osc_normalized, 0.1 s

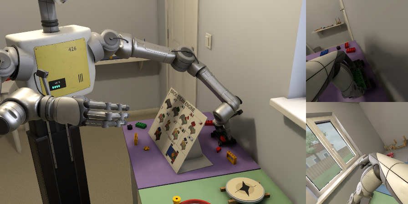R 636 -119 555, 22 94 -25, 97 -18 17, 104, tips 9 -10 133, 25 112 135, 7 113 135, -11 113 131. L 433 708 56, 16 30 -94, 89 -46 1, 37, tips 12 -13 134, 14 -86 135, 7 -47 72, -11 -44 63. Base. Camera 1247 -518 879, -69 60 -40, 67 74 -4

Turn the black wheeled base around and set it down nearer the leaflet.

[0.000, 0.000, 0.000, 0.000, 0.000, 0.000, -1.00, 0.000, 0.000, 0.000, 0.000, 0.000, 0.000, 0.000, 0.000, 0.000, 0.000, 0.000, 0.000, -0.013, 0.009, 0.034, 0.000, 0.000, 0.000, 0.57, -0.006, -0.002, 0.000, 0.000, 0.000, 0.000, 0.000, 0.000, -0.012, 0.000, 0.000, 0.000, 0.000, 0.000, 0.000]
